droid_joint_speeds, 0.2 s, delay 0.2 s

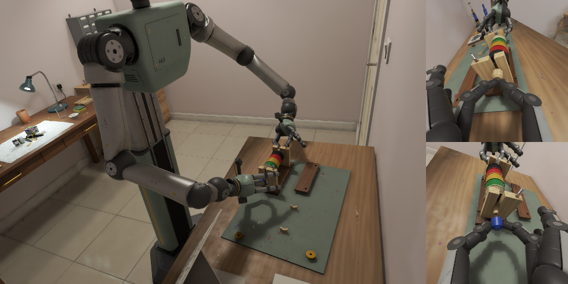R joints 3 19 -9 83 -68 -9 63, 471 -61 76, 23 84 -49, 91 -1 41, 15, tips 0 -17 144, 23 78 145, 0 16 146, -23 77 145. L joints 26 49 -59 67 -42 46 74, 473 195 76, 15 -93 -33, -91 0 -42, 0, tips 0 10 144, 23 -91 138, 0 -5 146, -23 -91 138. Torso joints 891. Base. Camera 814 -811 762, -49 71 -51, 86 49 -15

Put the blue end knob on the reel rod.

[-0.03, -0.05, -0.03, 0.05, 0.06, -0.06, 0.01, 1.00, 0.000, 0.000, 0.000, 0.000, 0.000, 0.000, 0.000, 0.000, 0.000, 0.000, 0.000, 0.000, 0.00, 0.00, 0.00, 0.00, 0.00, 0.00, 0.00, 1.00, 0.000, 0.000, 0.000, 0.000, 0.000, 0.000, 0.000, 0.000, 0.000, 0.000, 0.000, 0.000, 0.000, 0.000, 0.000, 0.00]
